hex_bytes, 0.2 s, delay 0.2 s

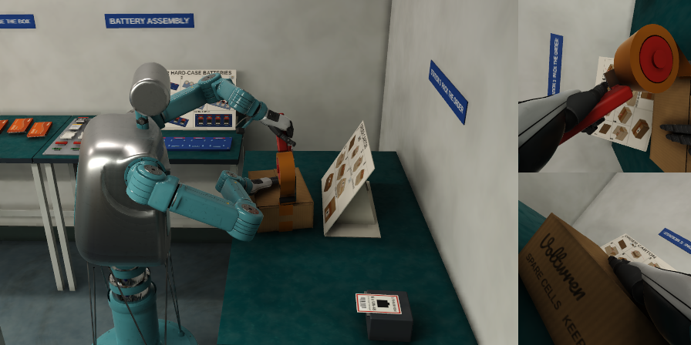R 30 1019 1814, 38 90 22, 78 -44 44, 29, tips 50 105 74, 27 144 95, 4 154 101. L 80 771 1820, 26 80 54, -94 9 32, 0, tips 64 -97 78, 22 -42 76, 5 -42 69. Base. Camera 1066, -1 45 90, 100 1 0

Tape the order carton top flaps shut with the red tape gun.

800800800800800800D978008008008008008008008008007AD85A8B382E8A17CBFFF800800800800800800800800800800800800
